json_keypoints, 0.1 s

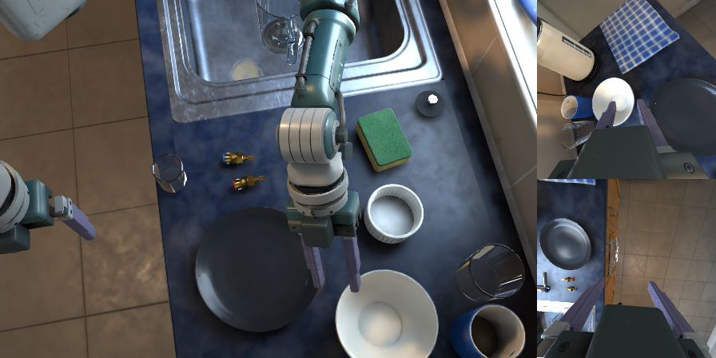R 394 -34 243, 0 0 -100, 0 -100 0, 80. L 493 307 162, 57 10 -82, -32 -89 -33, 38. Camera 602 200 903, -34 6 -94, 18 98 0
{"right": {"points": [394.1, -33.9, 363.5, 394.1, 16.1, 243.5, 394.1, -83.9, 243.5]}, "left": {"points": [424.1, 295.2, 260.1, 483.3, 281.8, 152.6, 501.8, 332.9, 171.9]}}

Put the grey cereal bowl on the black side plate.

{"right": {"points": [394.1, -33.9, 361.5, 394.1, 16.1, 241.5, 394.1, -83.9, 241.5]}, "left": {"points": [424.2, 295.2, 257.1, 483.3, 281.8, 149.6, 501.8, 333.0, 168.9]}}
